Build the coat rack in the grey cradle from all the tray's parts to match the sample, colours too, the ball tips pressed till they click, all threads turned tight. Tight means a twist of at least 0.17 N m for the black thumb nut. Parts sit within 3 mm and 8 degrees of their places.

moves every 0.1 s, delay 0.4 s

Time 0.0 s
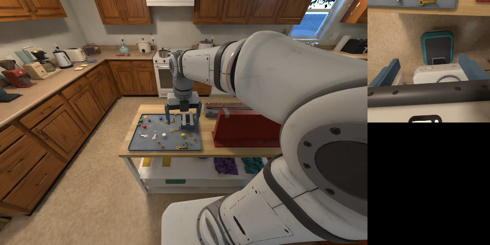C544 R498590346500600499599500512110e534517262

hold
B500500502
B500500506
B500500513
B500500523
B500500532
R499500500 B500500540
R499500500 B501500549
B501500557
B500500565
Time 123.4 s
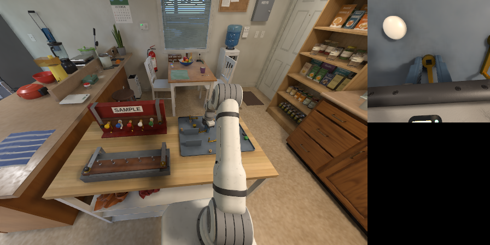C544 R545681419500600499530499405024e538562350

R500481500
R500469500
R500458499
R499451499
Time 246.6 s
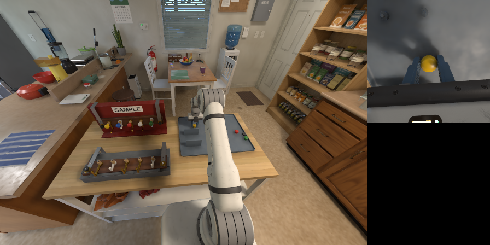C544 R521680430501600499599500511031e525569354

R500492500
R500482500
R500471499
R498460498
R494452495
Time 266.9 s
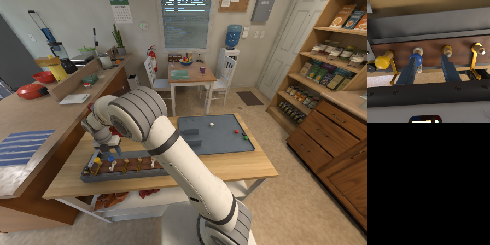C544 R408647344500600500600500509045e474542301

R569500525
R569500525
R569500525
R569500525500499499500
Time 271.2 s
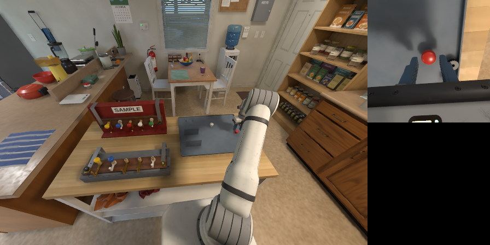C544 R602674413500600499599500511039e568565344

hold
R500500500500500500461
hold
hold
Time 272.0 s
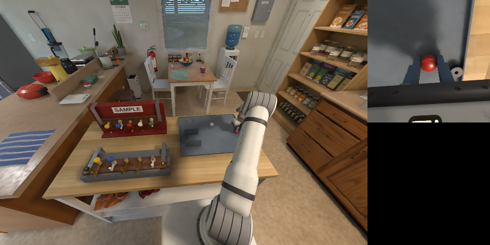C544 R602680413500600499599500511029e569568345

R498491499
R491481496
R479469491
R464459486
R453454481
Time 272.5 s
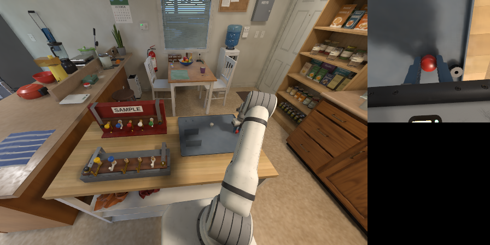C544 R602680413500600499599500511027e569568345

R445456478
R440461477
R436470475
R434480474
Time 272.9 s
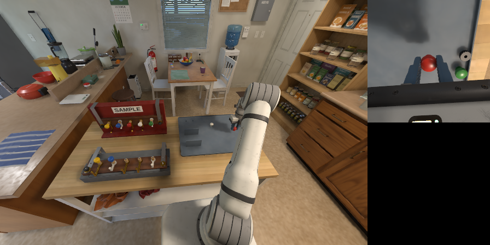C544 R594668410500600500599500511027e563557340

R433489474
R433496474
R432499474
R432500473
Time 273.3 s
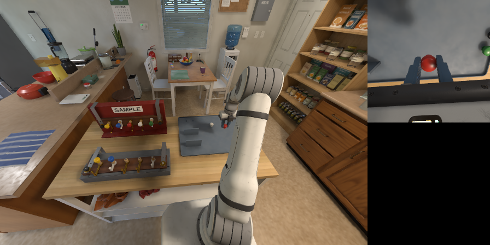C544 R567651400501600500599499511027e549540328

R432500473
R432500474
R432501474
R433500474500501501500
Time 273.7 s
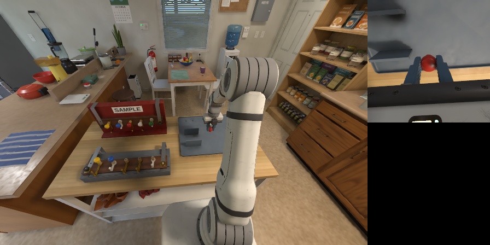C544 R539649389501600500599499511027e536532319

R433500474
R432500473
R431501474
R432500474
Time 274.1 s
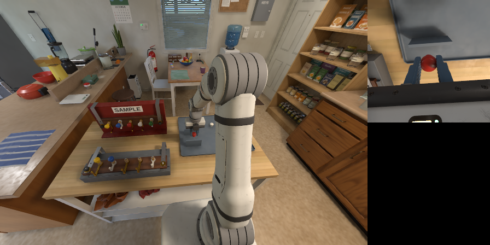C544 R515650379501600500599499511027e525528312

R432500474
R432500474
R431501474
R431500474
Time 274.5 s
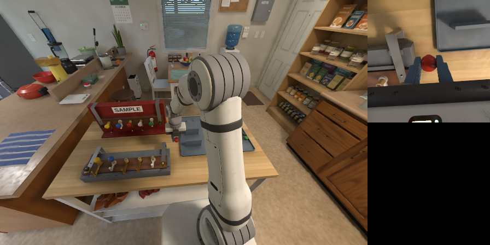C544 R484650367501600500600499510027e514527307

R432501474
R432501474
R434501475
R438502476
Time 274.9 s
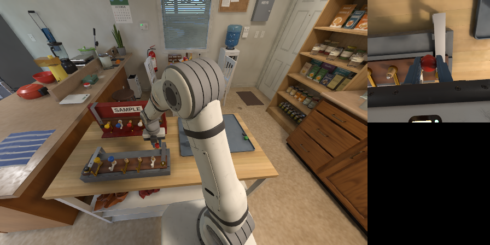C544 R457650357501600500600499510027e502529303

R449502481
R465502487
R480501493
hold
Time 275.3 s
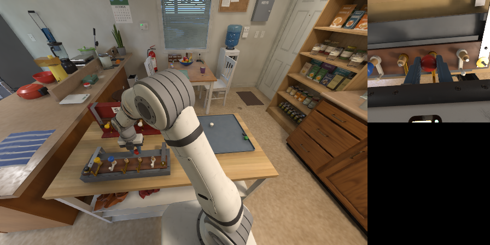C544 R430650346501600500600499510027e489533301

R498500499500501500500
hold
hold
hold
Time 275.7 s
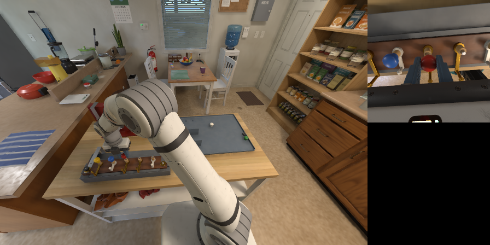C544 R417650342501600500599499510027e480538300

R500503501
R500507501
R500510500
R500510500
R500509500
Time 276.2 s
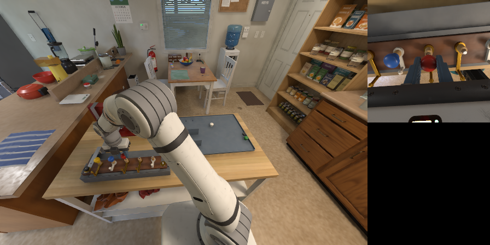C544 R417651341501600500600499509027e480538300

R500510500
R500512500
R500514500
R500517500
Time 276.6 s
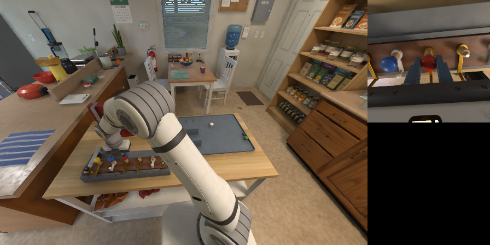C544 R417654341501600500600499509027e478539301

R500516500
R500517500
R500516500
R500512500
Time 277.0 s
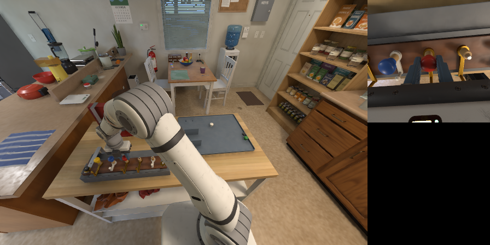C544 R416656342500600500600500509027e477540302

R500507500
R500503500
R500500500
R500498500
R500497500
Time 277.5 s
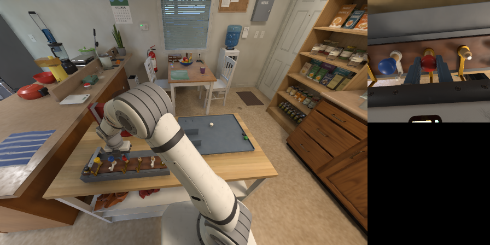C544 R416656342500600501600500509027e477540302

hold
hold
R500497500500500500518
hold
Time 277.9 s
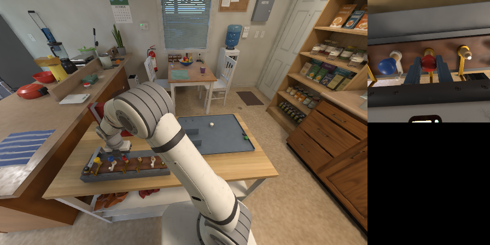C544 R417656341501600500600499509027e478540301

hold
hold
hold
hold
R500498500
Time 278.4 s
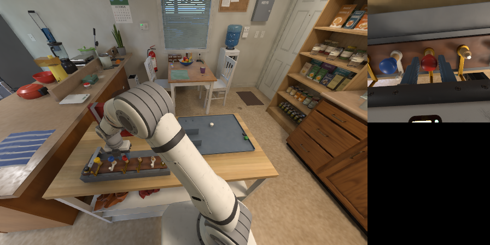C544 R417655341501600500600499509035e478540301

R500494500
R500487500
R501481500
R506482503
R514488509
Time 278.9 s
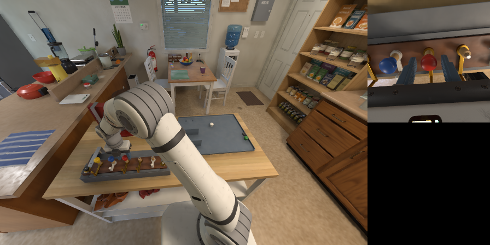C544 R417655341501600500600499509045e478540301

R528494519
R543498529
R554499535
R559500538500499500500
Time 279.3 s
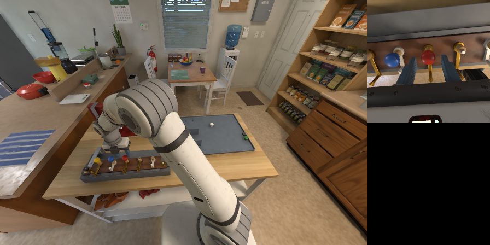C544 R418649342501600500600499509045e481537300

R560500539
R560500540
R560500540
R560500540
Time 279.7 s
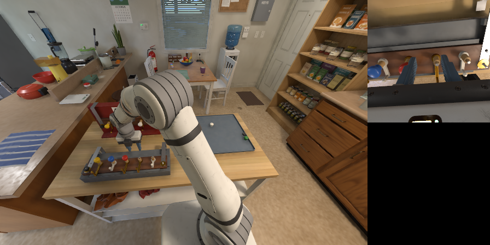C544 R433647352500600500600500509045e489534303

R560500540
R560500540
R561500540
R561500540
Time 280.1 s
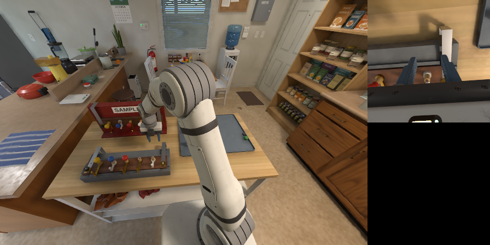C544 R458647368500600499599500510045e501532309

R560500540
R560500540
R560503540
R560508540500499499500
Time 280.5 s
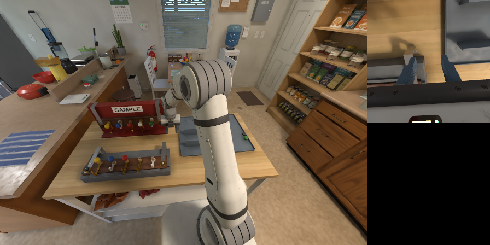C544 R480647383500600499599500510045e511533316

R560515540
R559523540
R557531538
R555536537
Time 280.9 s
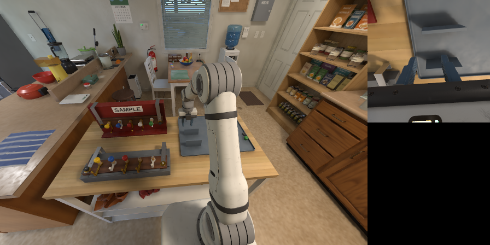C544 R508647401500600499599500510045e521537326

R553536536
R551533534501500500500
R542526528
R529517520
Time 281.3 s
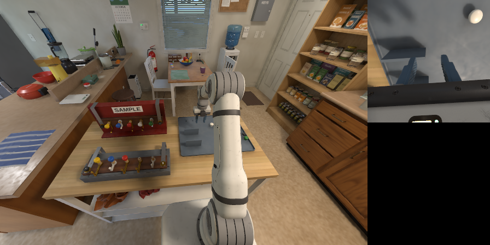C544 R529654415500600499599500511045e532548339

R515509512
hold
R501501501
hold
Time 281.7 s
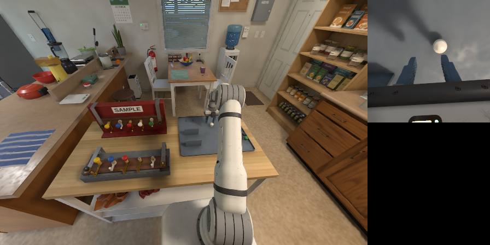C544 R553669430499600499599501511045e542565351

hold
R500504500
R500509500
R500515499
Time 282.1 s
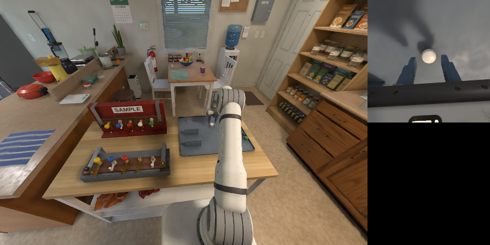C544 R557672434500600499599500511045e545569353

R500518499
R500515500
R500509500
R500503500
hold
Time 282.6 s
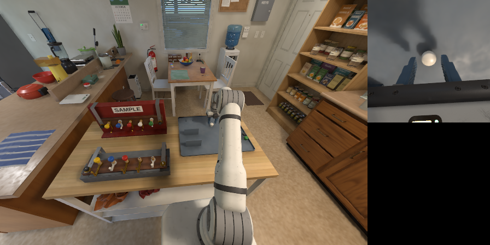C544 R557675434500600499599500511045e545570354

R500500500
hold
R500500500500500500460
R500500500500500500460
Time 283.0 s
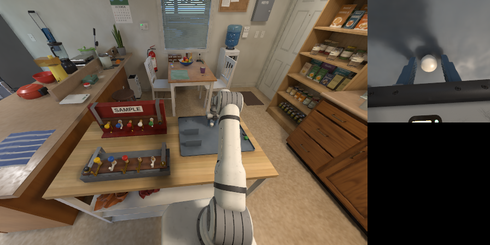C544 R557680434500600499599500511045e545573356

R500500500500500500460
R500500500500500500467
hold
hold
R500499499
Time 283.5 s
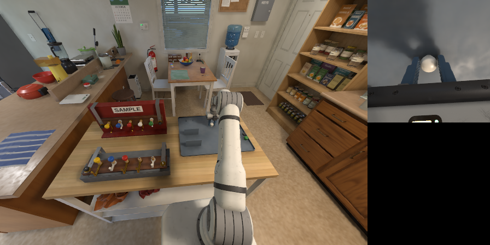C544 R557680434500600499599500511030e545573356

R499494499
R496487497
R487475490
R476465482
R465457474
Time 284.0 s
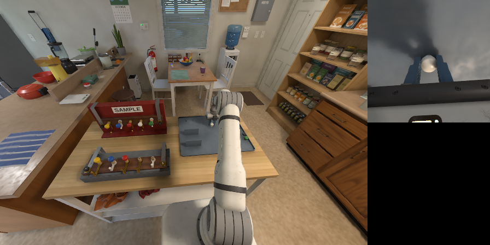C544 R557680434500600499599500511027e545573356

R457455468
R451458464
R448464461
R446474459
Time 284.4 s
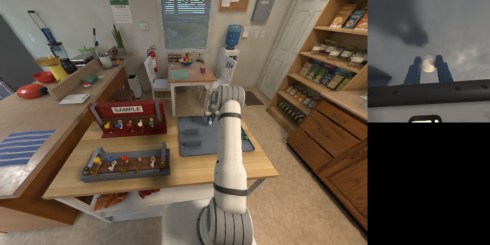C544 R552671430500600500599500511027e542564351

R444483457
R443492457
R442497457
R442500458
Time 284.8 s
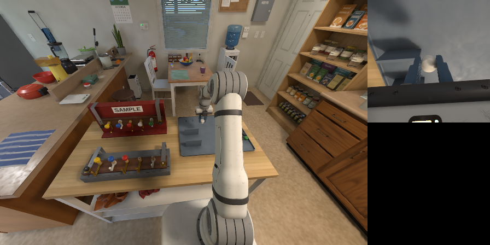C544 R530653414500600500599500511027e532546337

R443500458499501500500
R443500457
R443500457
R443500458500500501500
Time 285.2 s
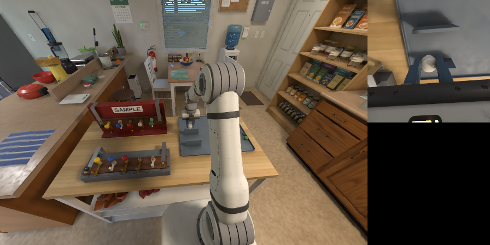C544 R507649396501600500599499511027e522536324

R443500458
R443500458
R442500457
R442501458
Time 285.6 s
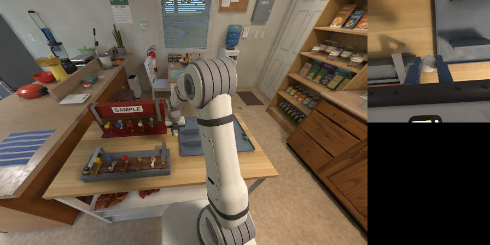C544 R486649381501600500599499510027e512531315

R443501458
R446501461
R452502465
R464502474
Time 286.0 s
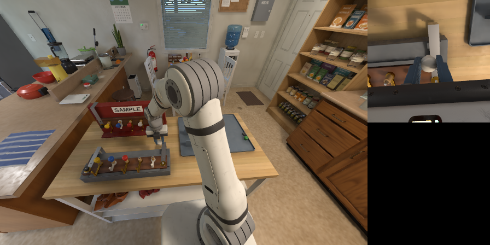C544 R460649361501600500599499510027e503530306

R477501484500501501500
R489500493
hold
hold
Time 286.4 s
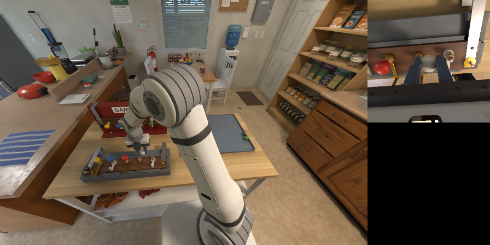C544 R440650346501600500599499510027e493531301

hold
R500504500
R500508500
R500510500
R501510500
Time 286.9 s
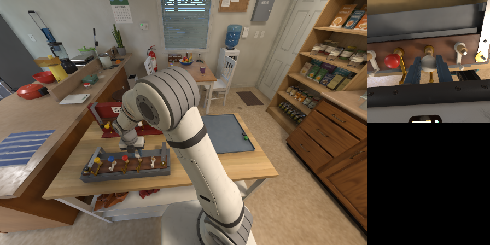C544 R435650343500600500600500509027e491532299

R501510500
R500512500
R500515500
R500517500
